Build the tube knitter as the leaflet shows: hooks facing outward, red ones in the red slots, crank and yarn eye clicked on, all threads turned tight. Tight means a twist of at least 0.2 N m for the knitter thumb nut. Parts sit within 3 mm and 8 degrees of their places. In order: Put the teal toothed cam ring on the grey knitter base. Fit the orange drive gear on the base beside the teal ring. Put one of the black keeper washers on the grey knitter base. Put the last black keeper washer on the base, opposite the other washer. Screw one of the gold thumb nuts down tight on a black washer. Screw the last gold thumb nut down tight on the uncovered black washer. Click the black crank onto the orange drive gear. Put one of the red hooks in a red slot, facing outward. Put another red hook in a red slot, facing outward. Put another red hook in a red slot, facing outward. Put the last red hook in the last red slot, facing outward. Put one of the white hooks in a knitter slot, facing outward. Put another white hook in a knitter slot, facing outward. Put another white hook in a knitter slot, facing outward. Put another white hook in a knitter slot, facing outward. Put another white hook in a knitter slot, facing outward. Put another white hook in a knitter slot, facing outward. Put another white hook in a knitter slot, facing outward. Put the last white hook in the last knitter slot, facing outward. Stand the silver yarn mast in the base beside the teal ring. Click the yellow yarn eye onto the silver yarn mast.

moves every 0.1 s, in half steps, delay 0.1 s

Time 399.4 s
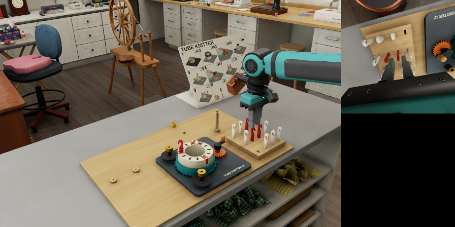C528 R571645495500600500418500442019

R498520499499504502500
R498530499
R501528498500504500500
R501522498
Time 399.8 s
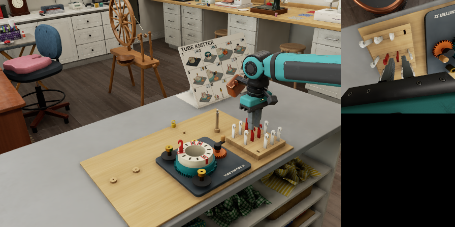C528 R570649495500600499417499444019

R501514498500500500481
hold
hold
hold
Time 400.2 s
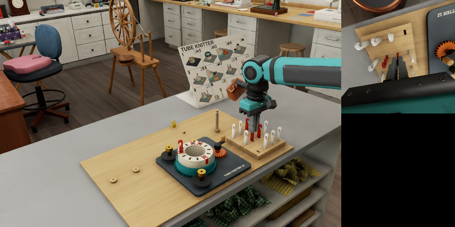C528 R570651495500600499417500444004

R501496498
R501480498
R501458498
R500418497
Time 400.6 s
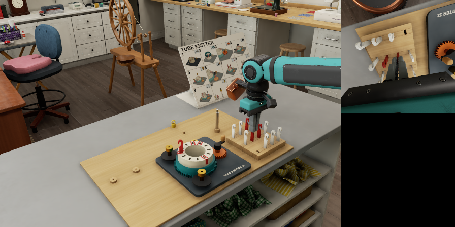C528 R570647495500600499417500444004

R500390497
R494382492
R483398483
R455432461
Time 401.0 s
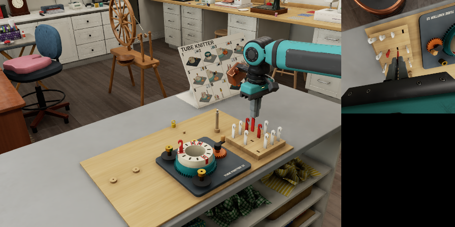C528 R569630494500600500417499444004

R426462438
R401486416
R387498404
R381504396
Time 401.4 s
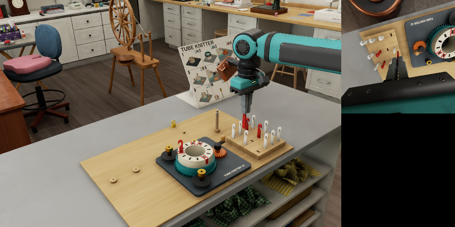C528 R555627483500600500417500444004

R378504393499498502500
R379504395
R383504400
R396506412
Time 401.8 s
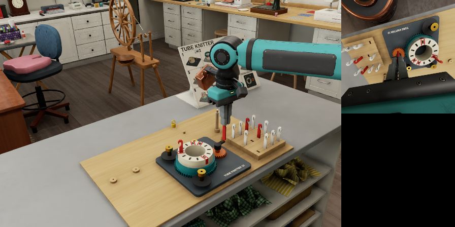C528 R533628465500600500418500443004

R414506425
R440510445
R462514464
R482512481
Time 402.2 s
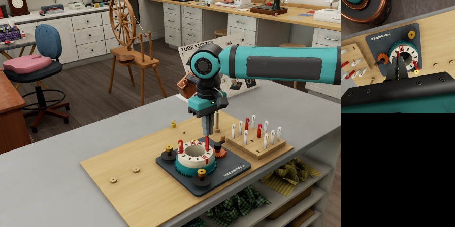C528 R523630456500600500418500443004

hold
R500500497
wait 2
R503504500502498501500
R503510500
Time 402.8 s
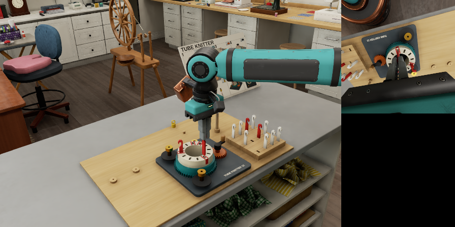C528 R522631455500600499418500443004

R503526500
R503538500500498500500
R503548500
R503550500
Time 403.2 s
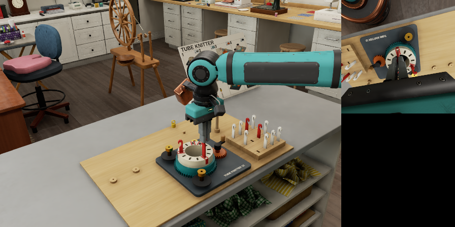C528 R522636455500600500418499442004

R503546500
R503538500
R501526498
R501514498
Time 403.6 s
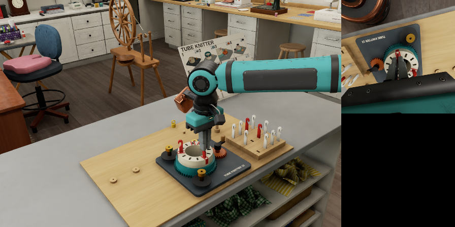C528 R522641455499600500419499442004

R501506498
R500498500
R501496498
hold
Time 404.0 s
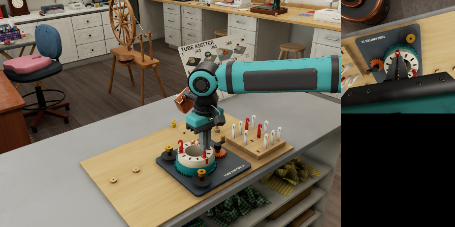C528 R522641455500600500419500442004

R503496500
hold
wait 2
R503496500500500500510
R503496500500500500509
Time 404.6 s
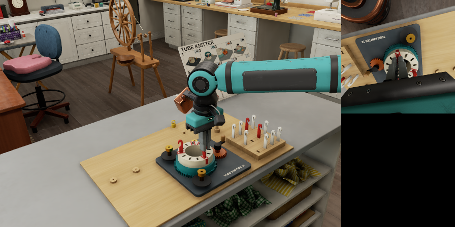C528 R522641455500600500419500442012

hold
hold
R501494498
R501478498
R503458500
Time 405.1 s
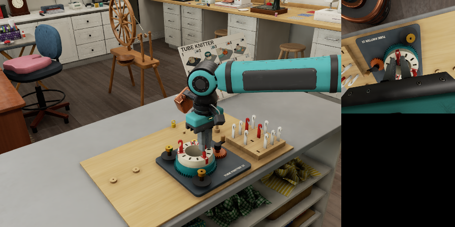C528 R522639455500600500419500442013

R506432502
R512418508
R531434522
R552462540
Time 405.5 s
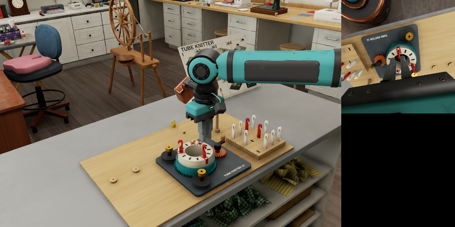C528 R524629457500600500419500442013

R582496564
R603518582500502500506
R618530593
R623536597
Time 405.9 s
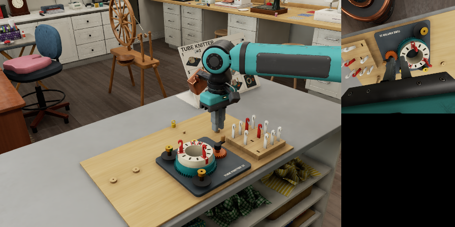C528 R538630468499600499418499443013

R624538598
R626538599
R626538599
R624538598
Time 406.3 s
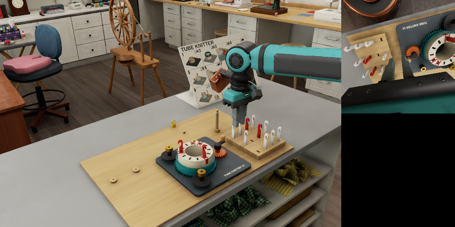C528 R561637487499600499418499443019

R612538590
R599534578
R573530556
R546526535
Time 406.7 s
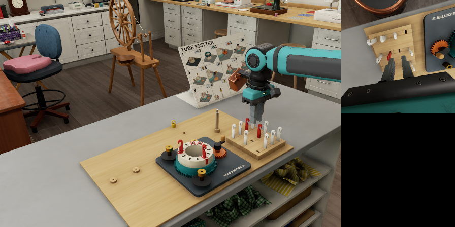C528 R576643499499600499418499443019

R524516518
R510508506
R504502501
hold
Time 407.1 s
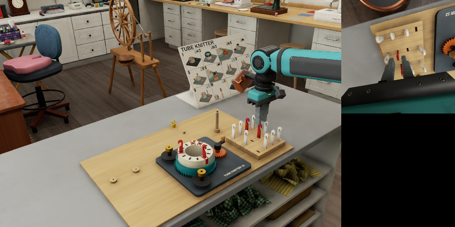C528 R578645500500600499418499443019

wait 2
R503510500501502498500
R503520500501504498500
R502530501
R502528501502504501500
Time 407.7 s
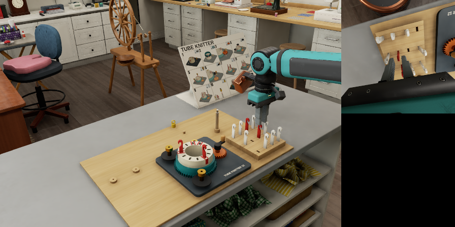C528 R578647500500600500417500444019

R503522500
R501514498500502500481
R501506498500500500500
hold
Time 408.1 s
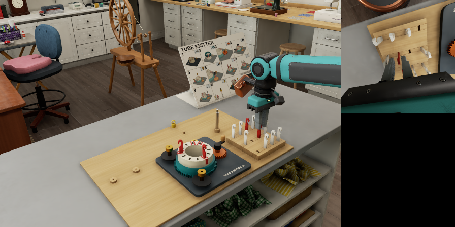C528 R578651501500600500417500445004

hold
R501498498
R501484498
R501468498
R501454498500492500500
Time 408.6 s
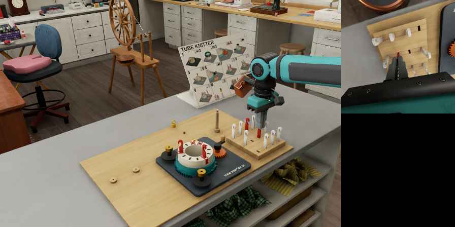C528 R578650501500600500417500445004

R501448498500480500500
R493430496500450500500
R482412493500416500500
R459406483500386500500
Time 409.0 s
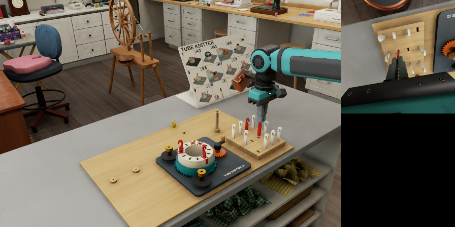C528 R578641501500600500427500432004

R433416473500368500500
R399442460500358500500
R373468451499356502500
R356488443497354500500
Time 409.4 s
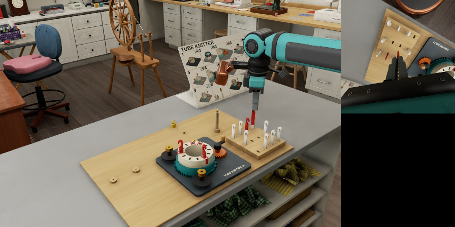C528 R563628495500600501503501400004

R346498440497354500500
R341504439497356500500
R346504440499360502500
R362506446499374502500
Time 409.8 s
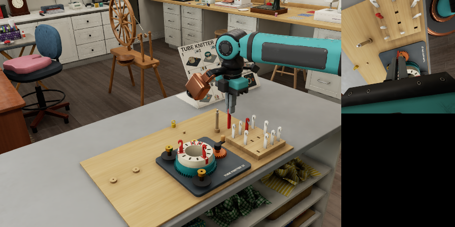C528 R541628487501600500568500427004

R382506453499392502500
R404506461499408502500
R420508467499422502500
R439510476500436500500
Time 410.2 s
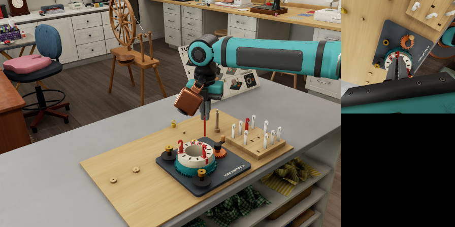C528 R520629479500600500599500486004

R458512482500452500500
R477508490500470500500
hold
hold
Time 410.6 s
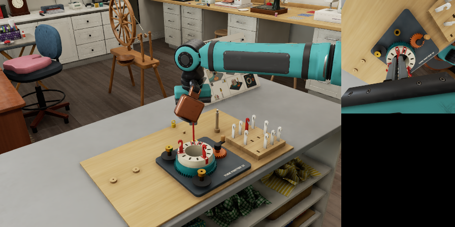C528 R514631477500600500600500507004

hold
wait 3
R504498501
hold
hold
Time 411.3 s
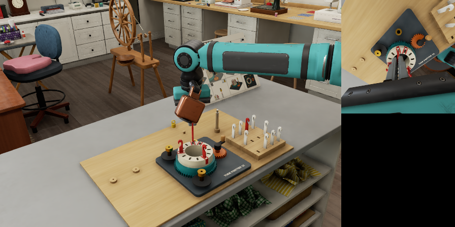C528 R514631477500600500600500508004

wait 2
R503502500
R503510500
R503526500
R503538500
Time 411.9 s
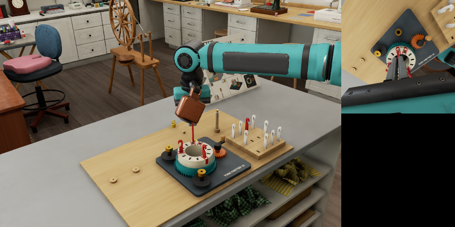C528 R514632477500600500600500508004

R503548500
R503550500
R503548500
R501542498
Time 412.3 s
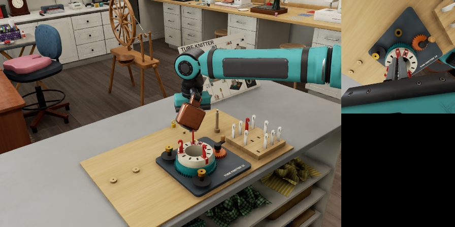C528 R514639477500600500600500508004

R501528498
R501516498
R501508498
R501500498
R501498498
